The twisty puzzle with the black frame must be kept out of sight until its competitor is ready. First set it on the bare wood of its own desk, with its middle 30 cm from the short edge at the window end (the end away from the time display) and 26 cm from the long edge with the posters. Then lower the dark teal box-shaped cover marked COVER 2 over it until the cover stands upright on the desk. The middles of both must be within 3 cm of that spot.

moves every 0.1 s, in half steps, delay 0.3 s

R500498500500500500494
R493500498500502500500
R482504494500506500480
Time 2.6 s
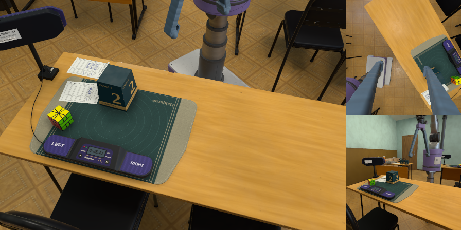C553 R526642445500600500419500441190e548451508

R462510485500512500500
R438518476500518500475
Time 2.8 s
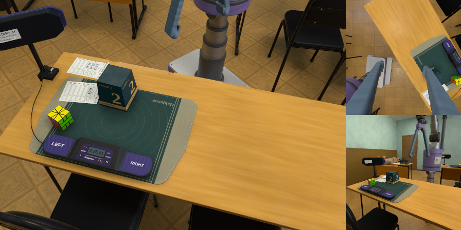C553 R526642445500600500419500442184e548452508

R421524467500522500500
R411526462500526500471
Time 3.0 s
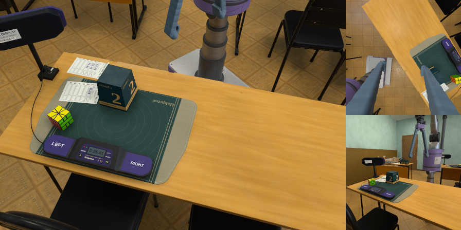C553 R522644443500600500416500445165e546453506

R407526463498528501500
R407528463497526503471
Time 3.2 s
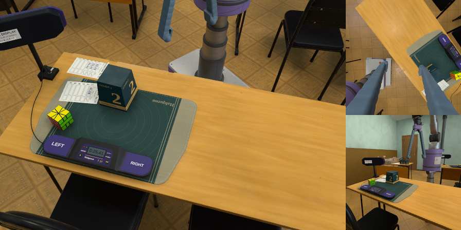C553 R514646440501600500412501452143e540457502

R407528463498526504500
R407528463498528504478
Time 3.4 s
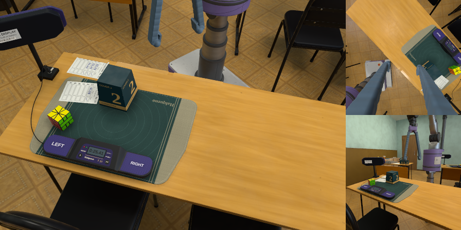C553 R503649435502600500408502462120e533462498

R408528462498528504500
R407528463498528504500
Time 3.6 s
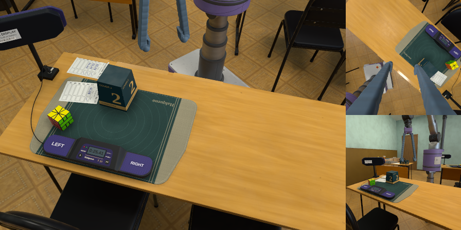C553 R493653431502600500404502471098e527467494

R405528462497528503500
R408528462497526503500
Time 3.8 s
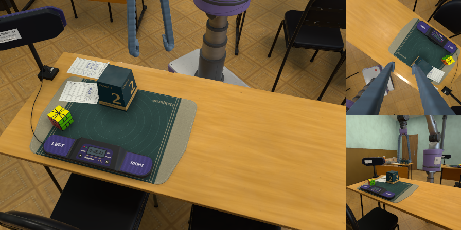C553 R483656427502600500402502482083e520473491

R408528462498526504500
R408528462497528505500
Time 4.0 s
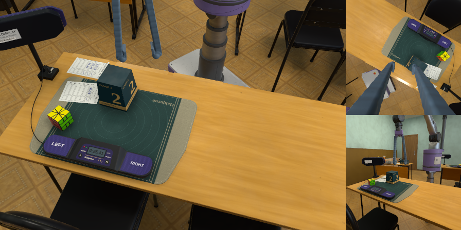C553 R473659423502600500400502493083e514479488

R407528461497528505500
R407526463498526504500
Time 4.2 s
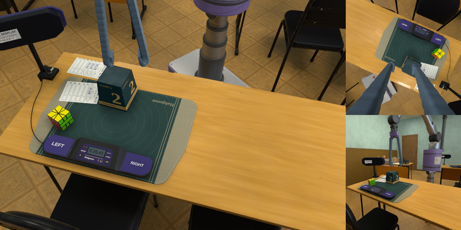C553 R463663419502600500400502502083e508486485

R407528463498526504500
R408530462497528503500
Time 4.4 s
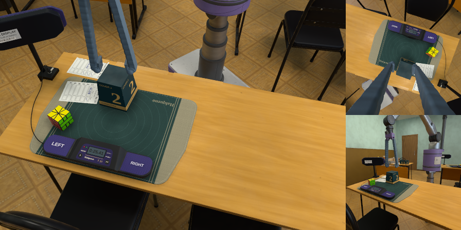C553 R453666414501600500401501513083e502494483

R410530461495528504500
R408532462497526505500
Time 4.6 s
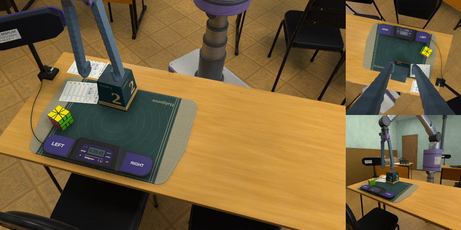C553 R442669410501600500403501523083e496503480

R409536464498526504500
R415538464498526504500
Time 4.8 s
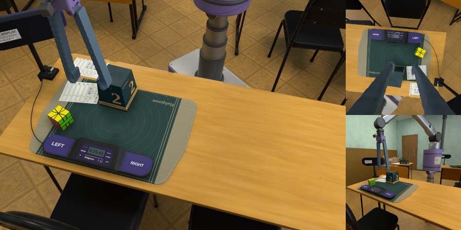C553 R433672406501600500406501534083e491512478

R423544468495522504500
R437552472495518504500
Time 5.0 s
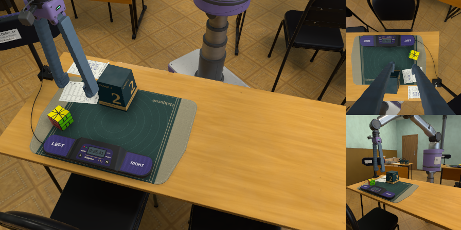C553 R423676402501600500410501543083e485525476

R459550482497512505500
R481538490
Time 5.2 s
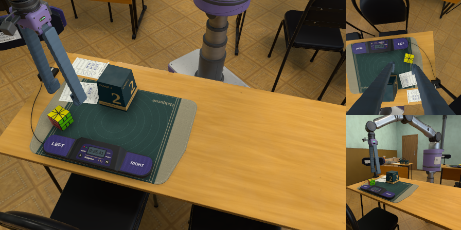C553 R414681399501600500414501551083e481538474

R495518497
R500506500498500501500
